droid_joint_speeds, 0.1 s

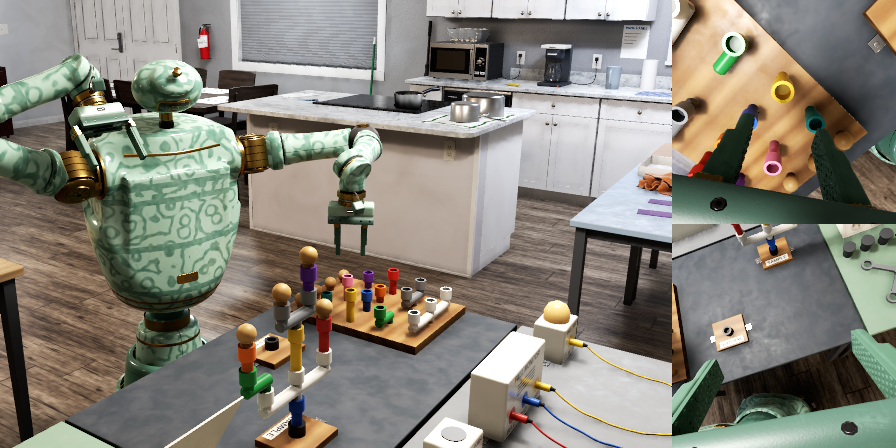R joints 148 62 -68 140 -100 120 -147, 291 -204 459, 60 14 -78, 23 -97 -1, 110. L joints 112 65 -102 115 129 -105 43, 438 310 190, 0 -1 -100, -64 -77 1, 50. Torso joints 302. Base. Camera 1771 -721 781, -77 57 -30, 59 81 1

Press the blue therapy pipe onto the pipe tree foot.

[0.00, 0.00, 0.00, 0.00, 0.00, 0.00, 0.00, 0.00, -0.53, 0.40, 0.05, 0.04, -0.65, 0.38, -1.18, 0.54, 0.000, 0.000, 0.000, 0.00]
